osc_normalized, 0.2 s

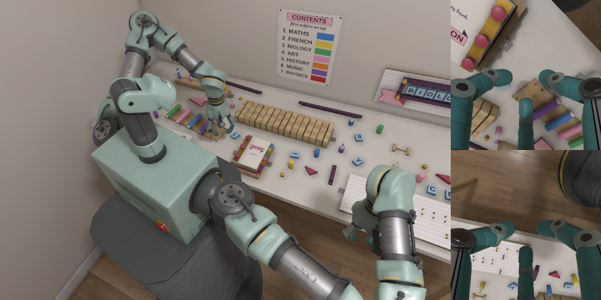R 236 -487 214, -1 0 -100, 11 99 0, 30, tips 0 -23 146, 20 12 147, -20 11 146. L 386 109 154, 0 0 -100, -98 21 0, 35, tips 0 25 146, 22 -13 147, -22 -13 147. Base. Camera -193 -453 996, 46 44 -77, 59 -80 -10

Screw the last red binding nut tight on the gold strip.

[0.000, 0.000, 0.000, 0.000, 0.000, 0.000, 0.58, 0.000, 0.000, 0.000, 0.000, 0.000, 0.000, 0.000, 0.000, 0.000, 0.025, 0.091, 0.048, 0.001, 0.002, 0.229, 0.49, 0.000, 0.000, 0.000, 0.000, 0.000, 0.000, 0.000, 0.000, 0.000, 0.000, 0.000, 0.000]
